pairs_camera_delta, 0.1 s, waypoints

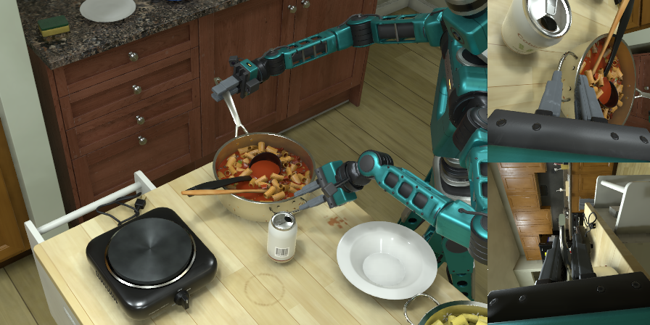R -71 -190 1845, -76 47 -46, -9 62 78, 14. L 141 86 1576, -69 39 62, -35 -92 19, 22. Camera 1241, 2 -74 -67

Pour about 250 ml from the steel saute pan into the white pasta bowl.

R: position x=+20 y=-16 z=+25 rotation rx=-0.8 ry=+3.5 rz=+2.8 grip=-13 | L: position x=+5 y=+9 z=+15 rotation rx=+10.1 ry=-1.6 rz=+6.9
